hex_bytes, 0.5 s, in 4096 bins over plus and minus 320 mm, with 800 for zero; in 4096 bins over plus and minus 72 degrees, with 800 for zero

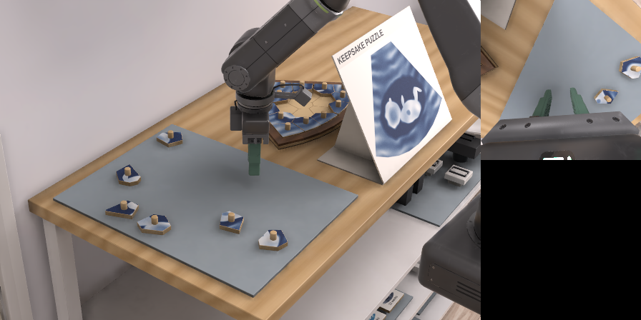R 32 809 1271, 0 100 1, 2 1 -100, 36. Base. Camera 874, 0 53 85, 100 -1 0

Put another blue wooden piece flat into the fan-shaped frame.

87FB328248038037D5AB2800800800
